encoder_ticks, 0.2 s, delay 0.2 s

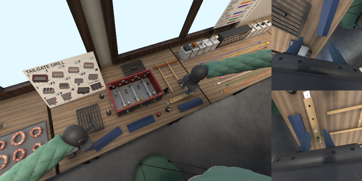R joints 88 65 -122 123 -111 62 -25, 563 -340 118, 0 0 -100, 100 -1 0, 36. L joints 76 73 -109 130 -116 68 -15, 501 359 131, 0 0 -100, -98 -21 0, 80. Torso joints 908. Base. Camera 330 186 905, 41 -23 -88, -41 -91 4
3054,2783,656,3449,783,2758,1760,36,2915,2882,805,3527,733,2825,1874,80,908,0,0,2048

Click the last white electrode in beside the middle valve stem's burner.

3020,2797,642,3426,749,2724,1744,36,2914,2881,805,3527,733,2825,1873,80,908,0,0,2048
